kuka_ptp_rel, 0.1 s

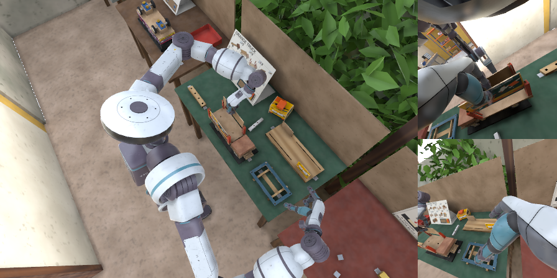R joints -21 57 49 112 112 -69 13, 447 -505 330, 0 76 -65, 100 0 0, 79, tips 21 -10 153, 22 125 154, 8 54 93. L joints 94 36 -93 100 121 -103 -114, 512 106 210, -11 1 -99, 99 -1 -11, 0, tips 21 -48 153, 30 -66 154, 5 -67 154. Torso joints 543. Base. Camera 54 -559 1574, 16 39 -91, 84 -54 -9

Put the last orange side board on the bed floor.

R: GRIP(79.7)
L: PTP_REL {A1 -0.62, A2 0.01, A3 -0.11, A4 -0.21, A5 -0.65, A6 0.25, A7 -0.37}
